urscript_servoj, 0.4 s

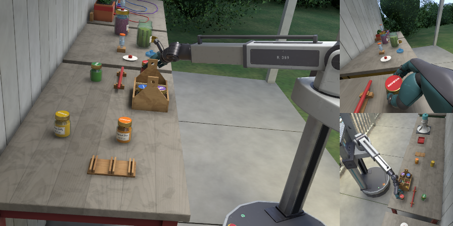R joints 57 76 221 -50 -33 123, 467 -757 887, 55 -48 -68, -65 -76 0, 42, tips 14 18 122, 23 75 123, 6 74 123, -8 30 73, -16 31 63. Torso joints 682. Base. Camera 1191 860 1523, -43 -78 -45, -90 42 12
servoj([0.9904, 1.3269, 0.221, -0.8783, -0.5810, 2.1486])
rq_move(141)
set_thumb([0.014, 0.018, 0.122])
set_index([0.023, 0.075, 0.123])
set_middle([0.006, 0.074, 0.123])
set_ring([-0.008, 0.030, 0.073])
set_little([-0.016, 0.031, 0.063])
set_torso([0.682])
set_base([0.000, 0.000, 0.0000])

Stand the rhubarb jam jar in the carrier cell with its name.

servoj([0.9490, 1.4267, 0.201, -0.7102, -0.6146, 1.9453])
rq_move(180)
set_thumb([0.017, 0.040, 0.117])
set_index([0.022, 0.065, 0.122])
set_middle([0.006, 0.063, 0.120])
set_ring([-0.008, 0.028, 0.067])
set_little([-0.016, 0.030, 0.059])
